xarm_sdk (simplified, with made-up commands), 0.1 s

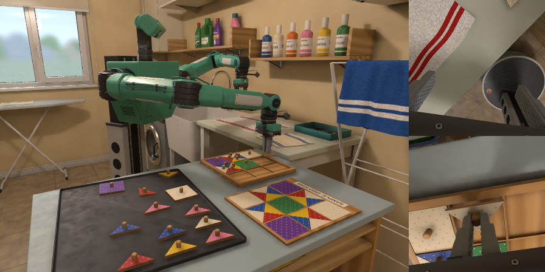R 689 34 64, 0 -1 -100, 86 -50 1, 11. L 406 412 221, 0 0 -100, 0 -100 0, 110. Base. Camera 1020 -1093 439, -48 84 -26, 87 50 -1
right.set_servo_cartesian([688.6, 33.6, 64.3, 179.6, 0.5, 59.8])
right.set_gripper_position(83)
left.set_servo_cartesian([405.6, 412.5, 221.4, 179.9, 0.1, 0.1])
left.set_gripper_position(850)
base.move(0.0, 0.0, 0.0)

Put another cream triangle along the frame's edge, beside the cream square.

right.set_servo_cartesian([688.9, 30.7, 64.2, 179.6, 0.5, 59.8])
right.set_gripper_position(0)
left.set_servo_cartesian([405.6, 412.2, 221.6, 180.0, 0.0, 0.1])
